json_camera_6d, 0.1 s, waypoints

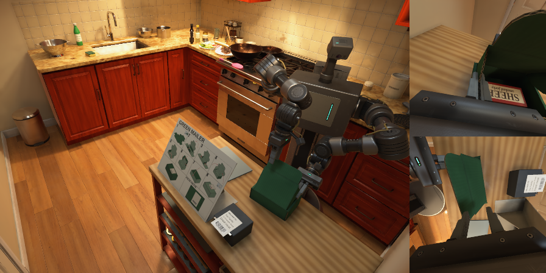R 296 94 1061, -12 86 50, -65 31 -69, 38. L 398 256 1084, -64 72 -27, -72 -42 55, 2. Base. Camera 924, 3 -81 -58
{"right": {"position": [0.296, 0.094, 1.061], "rotation": [0.748, 0.409, -0.523, -0.652, 0.307, -0.693], "gripper": 0.038}, "left": {"position": [0.398, 0.256, 1.084], "rotation": [-0.285, -0.549, -0.786, -0.717, -0.421, 0.555], "gripper": 0.002}, "base": [0.000, 0.000, 0.000]}

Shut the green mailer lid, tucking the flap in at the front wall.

{"right": {"position": [0.319, 0.126, 1.071], "rotation": [0.718, 0.424, -0.552, -0.690, 0.322, -0.649], "gripper": 0.038}, "left": {"position": [0.397, 0.257, 1.085], "rotation": [-0.288, -0.542, -0.790, -0.719, -0.422, 0.552], "gripper": 0.000}, "base": [0.000, 0.000, 0.000]}
